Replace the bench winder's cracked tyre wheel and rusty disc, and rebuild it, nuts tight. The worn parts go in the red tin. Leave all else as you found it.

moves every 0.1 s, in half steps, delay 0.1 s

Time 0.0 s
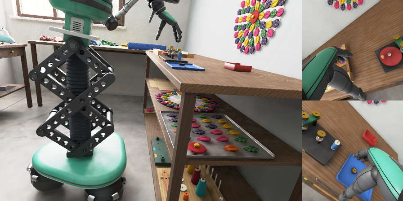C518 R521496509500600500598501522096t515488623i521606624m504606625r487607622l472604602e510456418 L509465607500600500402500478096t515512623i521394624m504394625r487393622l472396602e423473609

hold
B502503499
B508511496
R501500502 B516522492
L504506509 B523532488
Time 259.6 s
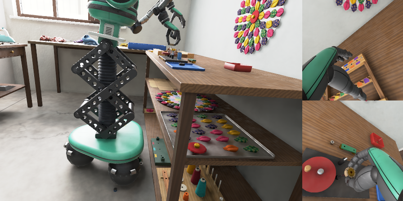C518 R536500564500600500598500479023t515528624i523566625m506566625r490542557l478541551e531425492 L550466647500600500400500491096t515512623i521394624m504394625r487393622l472396602e464473660

R583480440500488500500e495486413
R594490431500490500500t500515496i499494499e491494408
R600498428500492500500t501518495i499492498m499489496e488502412
R600500428502492499500t501520494i499491498e484508424
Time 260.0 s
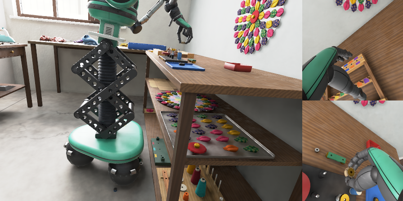C518 R554497551499600500599501488024t515528624i523566625m506566626r490543556l478542551e530422474 L550465647500600500400500491096t515512623i521394624m504394625r487393622l472396602e464473660

R600502428501492497500t501521493i499491497m500488495e483510431
R600502428499494498500m500488495e484512444
R597506427500494500500e486516452
R598510429500494500500e488516462
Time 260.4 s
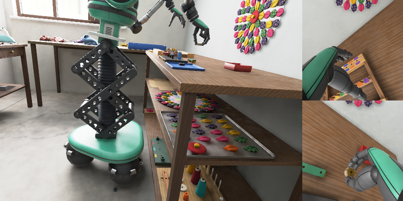C518 R576498535499600500600501493023t515528624i524566625m506566625r490543556l478542551e526424459 L550465647500600500400500491096t515512623i521394624m504394625r487393622l472396602e464473660

R598512429499494498500e493518475
R598514429501494497500e497520482
R598518429501494497500e500522489
R599518431499492498500
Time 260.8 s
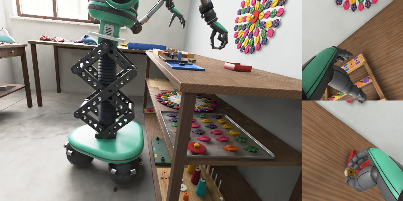C518 R597501519499600500600501498023t515528624i524566625m506566625r490543556l478542551e524428453 L550466647500600500400500491096t515512623i521394624m504394625r487393622l472396602e465474660

R594528431500492500500
R589536438502490499500
R569542453501490497500
R544542470499492498500
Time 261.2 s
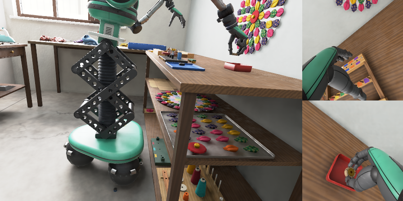C518 R617508505499600500600501505023t515528624i524566625m506566625r490543556l478542551e526435454 L550466647500600500400500491096t515512623i521394624m504394625r487393622l472396602e464473660

R521526489
R504508500501498497500
Rt500517495i499493498m500489496
Rt499514497i499495499m500491497r500501500
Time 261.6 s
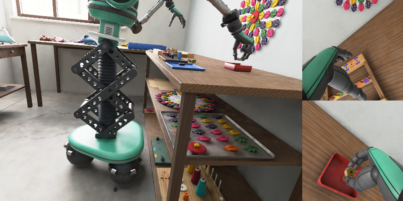C518 R621512502500600500600500509023t515528624i524566625m506566625r490543556l478542551e527440456 L550466647500600500400500491096t515512623i521394624m504394625r487393622l472396602e464473660

Rt499514496
Rt500514496
hold
R499500503
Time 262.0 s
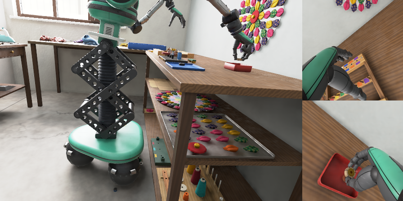C518 R621512502500600500600500509024t515528624i523566625m506566626r490543556l478542551e527440456 L550466647500600500400500491096t515512623i521394624m504394625r487393622l472396602e464473660

hold
hold
hold
R496504517
R495510533e509498520
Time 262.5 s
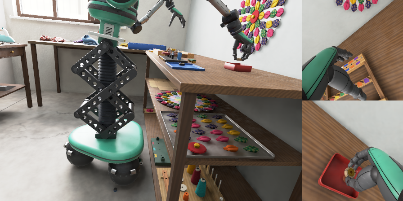C518 R621512502500600500600500509024t515528624i523566625m506566626r490543556l478542551e527440456 L550466647500600500400500491096t515512623i521394624m504394625r487393622l472396602e464473660

R494520527
R498524510
R499530498
R501530497
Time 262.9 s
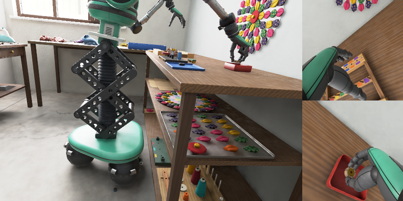C518 R620517507500600500600500509024t515528624i523566625m506566626r490543556l478542551e529441459 L550466648500600500400500491096t515512623i521394624m504394625r487393622l472396602e464473660

R500530500
R499524503
R500512500
R499504498
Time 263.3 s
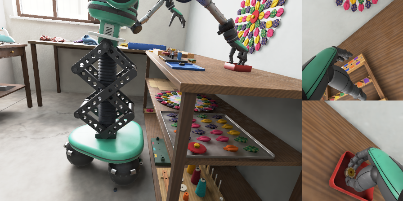C518 R621523507500600500600500509024t515528624i523566625m506566626r490543556l478542551e529444461 L550466647500600500400500491096t515512623i521394624m504394625r487393622l472396602e464473660

hold
hold
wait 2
R500496500
R499496498
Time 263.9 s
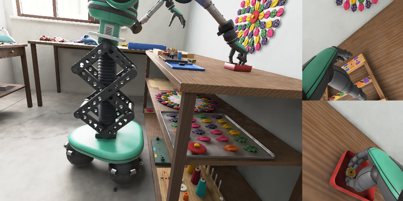C518 R620523507500600500600500509024t515528624i523566625m506566626r490543556l478542551e529445461 L550466647500600500400500491096t515512623i521394624m504394625r487393622l472396602e464473660

hold
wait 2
Rt501507498i500497499m500495498
R500500500t499500500i500499500m500499500
Rt500499500i500501500m500501500
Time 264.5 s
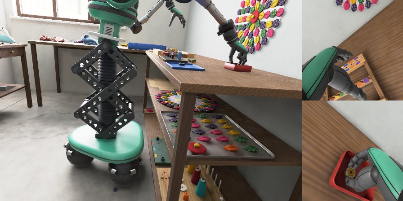C518 R620523507500600500600500509024t515527624i524566625m506566626r490543556l478542551e529444460 L550466647500600500400500491096t515512623i521394624m504394625r487393622l472396602e464473660

Rt500499500i500502500m500502500
Rt500499500i500503500m500503500
Rt500498500i500503500
Ri500502500m500502500r500499502l500499501
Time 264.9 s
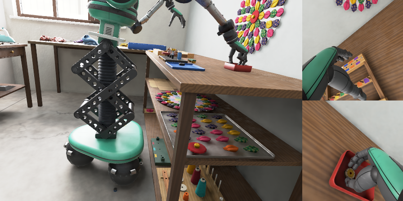C518 R620523507500600500600500509029t515525624i524568625m506569626r490543556l478542551e529444461 L550466647500600500400500491096t515512623i521394624m504394625r487393622l472396602e464473660

Rr500497503l500498504
Rr500498507l501497504
Rr500500505l501499505
Rr500500503
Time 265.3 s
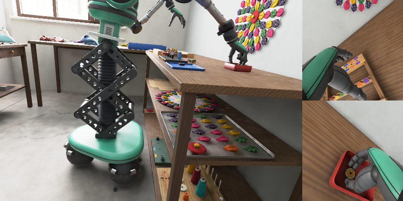C518 R620523507500600500600500509032t515524624i524570625m506570626r490541561l478539554e529444461 L550466647500600500400500491096t515512623i521394624m504394625r487393622l472396602e464473660

Rr500500502l500500502
Rr500500502l500500502
R500490500r500500502
R500474500r500500502l500500502
R500460500
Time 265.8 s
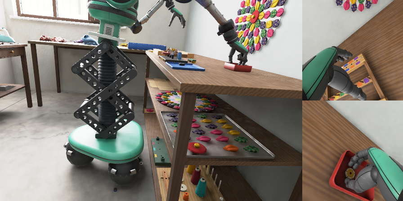C518 R621523507500600500600500509032t515523624i524570625m506571626r490541564l478539558e529444460 L550466647500600500400500491096t515512623i521394624m504394625r487393622l472396602e464473660

R498452501r500499501e497472493
R481454497500494500500t500497500i500503500m500503499l501500501
R448462492498482501500
R416474486499474503500m500502500
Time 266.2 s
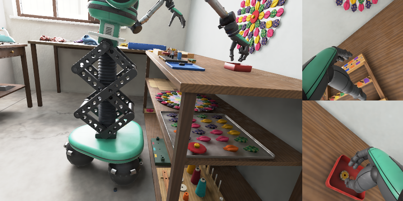C518 R619513507501600500599499510033t515523624i524570625m506571626r490540566l478539559e528439457 L550465647500600500400500491096t515512623i521394624m504394625r487393622l472396602e464473660

R396482482500476500500e447478412
R385492480500480500500e439482415
R381498482501482502500e435494421
R383502481501484502500e431502427
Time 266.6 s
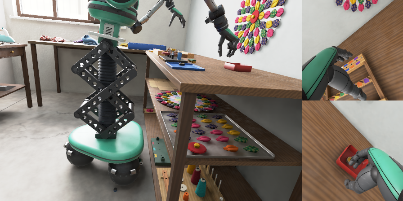C518 R598509503501600499596499527037t514521624i524573625m507573625r490540566l479539560e516434439 L550465647500600500400500491096t515512623i521394624m504394625r487393622l472396602e464473660

R383506481501486502500e431510436
R383508481499484503500e427516442
R383512481499484503500e422520446
R383514481501482502500e412522449
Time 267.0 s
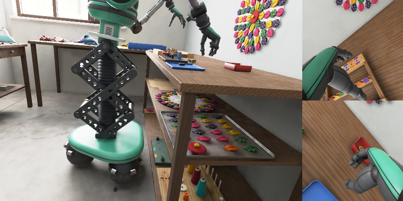C518 R573510499501600500593499538037t514521624i524573625m507573625r490540566l479539560e501436425 L550466647500600500400500491096t515512623i521394624m504394625r487393622l472396602e464473660

R384522483501480502500e407536455
R400524485498480501500
R425530487499478503500
R455524491499482503500
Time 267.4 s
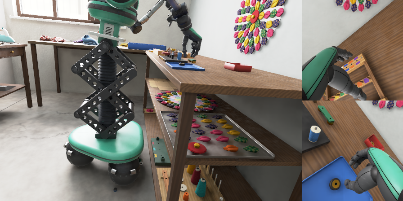C518 R549514496501600500586499550037t514521624i524573625m507573625r490540566l479539560e481442415 L550465647500600500400500491096t515512623i521394624m504394625r487393622l472396602e464473660

R481512497
R496502500500498500500
R500500500
hold
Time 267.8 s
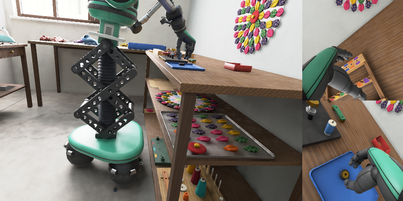C518 R543517495500600500582500557037t514521624i524573625m507573625r490540566l479539560e476444414 L550466647500600500400500491096t515512623i521394624m504394625r487393622l472396602e464473660

R500504500
R498510501
R498518501
R499524498
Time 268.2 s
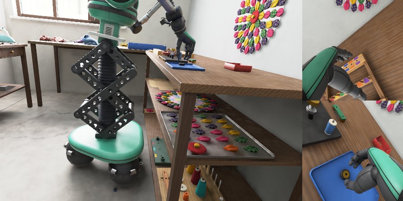C518 R542518495500600500582500557037t514521624i524573625m507573625r490540566l479539560e476444414 L550465647500600500400500491096t515512623i521394624m504394625r487393622l472396602e464473660

R501528497
R500526500
R498518501
R500508500
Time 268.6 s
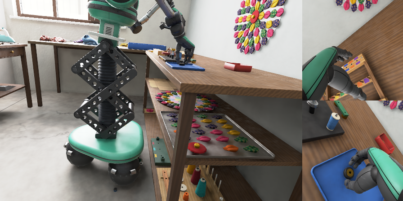C518 R542524495500600500582500557037t514521624i524573625m507573625r490540566l479539560e479444414 L550465647500600500400500491096t515512623i521394624m504394625r487393622l472396602e464473660

R500502500
Rt501500500
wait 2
R502500499
Rt501505501i500496501m500495500
Rt500505500
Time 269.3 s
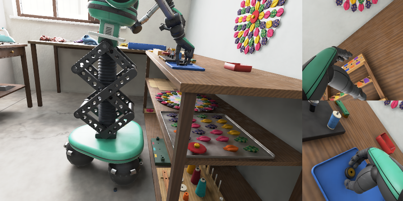C518 R542525495500600500582500557037t515520624i524573625m507573625r490540566l479539560e479444415 L550466647500600500400500491096t515512623i521394624m504394625r487393622l472396602e464473660

Ri500496500m500494500
Rt500507500i500495500m500495500
Rt501509499i500495499m500496499l500500499
Rt501517496i499492498m499493497r500500497l500500497
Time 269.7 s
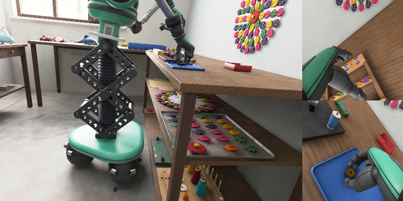C518 R542525495500600500582500557028t515524625i524568626m507567626r490540566l479539560e479444415 L550465647500600500400500491096t515512623i521394624m504394625r487393622l472396602e464473660

Rt502523492i498490496m499490495
Rt502520493i499491497m499491496r500500497
Rt502522493i499489497m500489496r500500497l501501498
Rt500515496i499492498m500492497l501501498
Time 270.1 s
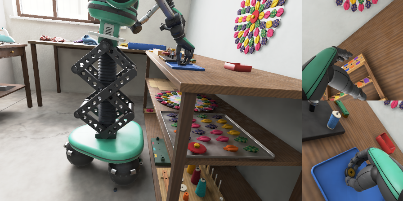C518 R542525495500600500582500557023t515528624i523565625m506566625r490540563l479539557e479444415 L550466647500600500400500491096t515512623i521394624m504394625r487393622l472396602e464473660

Rr500500497l501501498
Rr500500497l500500498
Rl500500498
R500494500r499501497l500500498
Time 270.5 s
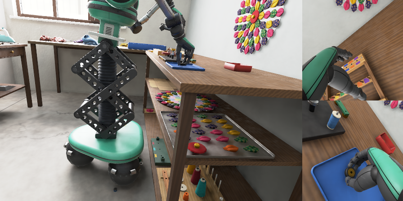C518 R543525495500600500582500557023t515527624i524565625m506566625r491540560l479540554e479444415 L550465647500600500400500491096t515512623i521394624m504394625r487393622l472396602e464473660

R500482500
R500472500l500501498
R499470498
R506464504500504500500
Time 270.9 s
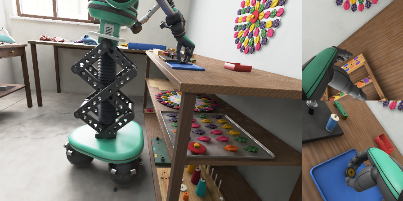C518 R543521495500600500582500557023t515527624i524565625m506566625r490541557l479541552e478444414 L550466647500600500400500491096t515512623i521394624m504394625r487393622l472396602e464473660

R523456512500512500500r500502499l500501499
R533448531501520502500
R534438559501526502500
R529440583500530500500
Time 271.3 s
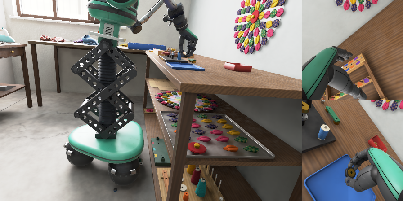C518 R547512498500600500587500550023t515527624i524565625m506566625r490542556l478542551e482442415 L550465647500600500400500491096t515512623i521394624m504394625r487393622l472396602e464473660

R519448599500530500500t501517495m500491497
R507458606500528500500t501519495i499491498m500490497
R498468610500526500500t501521493i499490497m500489496
R491476611500524500500t501522493m500488496e600476611
